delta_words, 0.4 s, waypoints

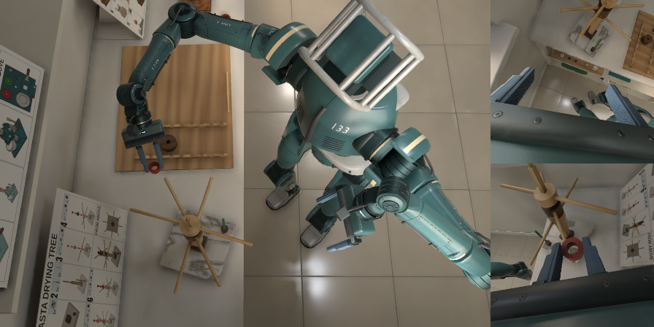R -246 1276 476, 23 64 -73, -96 0 -29, 31. L 209 1140 278, -52 85 -9, -15 1 99, 110. Base. Camera 1614, 1 94 35, 100 -1 0

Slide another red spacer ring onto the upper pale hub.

R right 77 up 57 near 117 ccw 8 close 31 L right 0 B500500500
